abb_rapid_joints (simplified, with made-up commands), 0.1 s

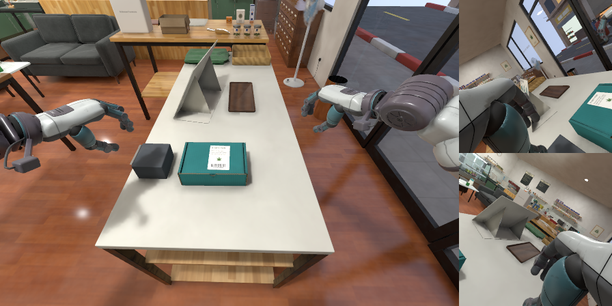R joints 66 70 -35 125 52 -49 31, 703 -274 1014, 35 14 -93, 85 36 37, 43, tips 22 26 153, 30 90 155, 5 90 154. L joints 70 94 -49 136 51 -26 41, 601 308 1034, 39 -19 -90, -80 41 -43, 43, tips 21 -26 153, 30 -90 155, 6 -90 154. Torso joints 421. Base. Head 0 47. Camera 221 0 1373, 68 0 -73, 0 -100 0
T_ROB_R: MoveAbsJ [65.8,69.8,-35.4,125.3,51.6,-48.7,31.0], v10, fine, tool0;
T_ROB_R: g_MoveTo 43.1;
T_ROB_R: Set_thumb [21.6,26.3,153.4];
T_ROB_R: Set_index [30.3,89.6,154.6];
T_ROB_R: Set_middle [5.4,89.9,154.5];
T_ROB_L: MoveAbsJ [70.0,93.9,-48.8,136.0,51.1,-25.8,40.5], v10, fine, tool0;
T_ROB_L: g_MoveTo 43.4;
T_ROB_L: Set_thumb [20.9,-26.3,152.8];
T_ROB_L: Set_index [29.7,-90.3,154.7];
T_ROB_L: Set_middle [6.1,-89.9,154.3];
Set_torso [420.9];
Set_base [0.0,0.0,0.0];
Set_head [-0.1,47.1];

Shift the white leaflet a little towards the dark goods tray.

T_ROB_R: MoveAbsJ [65.0,71.4,-34.9,125.7,53.3,-47.3,30.5], v150, fine, tool0;
T_ROB_R: g_MoveTo 43.6;
T_ROB_R: Set_thumb [21.8,26.0,153.4];
T_ROB_R: Set_index [30.2,89.0,154.5];
T_ROB_R: Set_middle [5.4,90.0,154.5];
T_ROB_L: MoveAbsJ [70.0,93.7,-48.7,135.8,51.3,-26.2,40.2], v10, fine, tool0;
T_ROB_L: g_MoveTo 43.6;
T_ROB_L: Set_thumb [21.0,-26.1,152.9];
T_ROB_L: Set_index [29.7,-90.4,154.7];
T_ROB_L: Set_middle [6.1,-90.0,154.2];
Set_base [0.0,0.1,0.0];
Set_head [-0.2,47.1];
